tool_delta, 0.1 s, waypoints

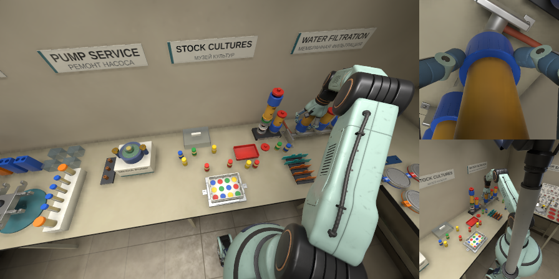R 513 627 557, 0 100 1, -13 -1 99, 54, tips 0 -34 146, 31 17 146, -31 18 146. Base. Head -9 54. Camera 769, 0 81 58, 100 0 0

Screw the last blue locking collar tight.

R500500499500500560486t500511497i485493495m515491495 B500500500
